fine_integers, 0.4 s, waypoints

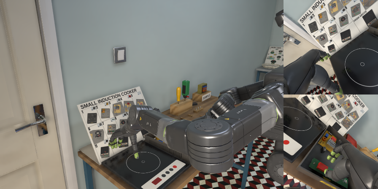R 327 142 93, 2 -2 -100, 100 7 2, 28, tips 15 25 125, 24 70 126, 6 67 125, -10 40 66, -21 39 59. L 453 471 134, 0 0 -100, -100 -1 0, 96, tips 15 12 123, 21 -106 124, 4 -106 125, -13 -107 122, -28 -104 102. Base. Camera -135 940 627, 69 -65 -32, -69 -72 -2
32748,14188,9274,21239,22796,-56,2825,1488,2489,12484,2373,6966,12604,587,6662,12502,-988,3993,6591,-2142,3883,5935,45291,47063,13380,-22276,22109,-60,9600,1505,1199,12309,2111,-10566,12424,397,-10620,12530,-1254,-10690,12154,-2814,-10437,10222,0,0,0

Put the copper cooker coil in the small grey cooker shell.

32743,14196,9268,21240,22798,-59,7102,1479,-1266,12258,1592,10496,12451,599,4491,7812,-994,3998,6542,-2074,3895,5887,45286,47066,13382,-22275,22105,-71,9600,1503,1198,12309,2111,-10566,12424,395,-10619,12530,-1256,-10691,12154,-2815,-10437,10222,4,-3,0
